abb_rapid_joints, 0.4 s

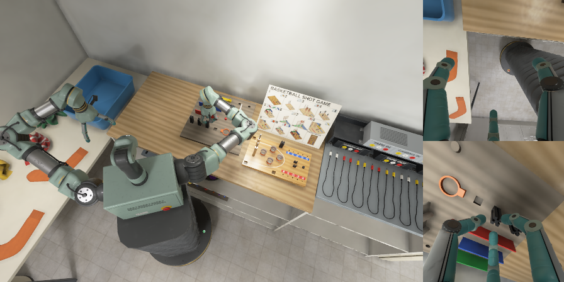R joints 61 61 -56 106 -147 127 119, 457 -370 101, 0 0 -100, 56 83 0, 32, tips 0 -24 147, 21 12 147, -21 12 147. L joints 121 47 -93 115 -105 122 -62, 399 213 329, 0 0 -100, 0 -100 0, 142, tips 0 82 147, 71 -41 147, -71 -41 147. Torso joints 429. Base. Camera -330 -201 1277, 47 -11 -87, -24 -97 0
T_ROB_R: MoveAbsJ [60.7,60.5,-55.7,105.9,-146.6,126.7,118.9], vmax, fine, tool0;
T_ROB_R: g_MoveTo 32.3;
T_ROB_R: Set_thumb [0.0,-24.1,146.7];
T_ROB_R: Set_index [21.1,11.9,146.6];
T_ROB_R: Set_middle [-20.9,11.9,146.7];
T_ROB_L: MoveAbsJ [120.7,46.5,-92.8,114.9,-104.7,122.1,-62.1], vmax, fine, tool0;
T_ROB_L: g_MoveTo 142.1;
T_ROB_L: Set_thumb [0.0,82.0,146.6];
T_ROB_L: Set_index [71.1,-41.0,146.5];
T_ROB_L: Set_middle [-71.1,-41.0,146.5];
Set_torso [428.7];
Set_base [0.0,0.0,0.0];

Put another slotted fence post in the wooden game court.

T_ROB_R: MoveAbsJ [54.9,59.6,-54.7,104.9,-147.3,121.1,121.1], vmax, fine, tool0;
T_ROB_R: g_MoveTo 34.5;
T_ROB_R: Set_thumb [0.0,-25.6,146.7];
T_ROB_R: Set_index [22.1,12.8,146.6];
T_ROB_R: Set_middle [-21.8,12.9,146.7];
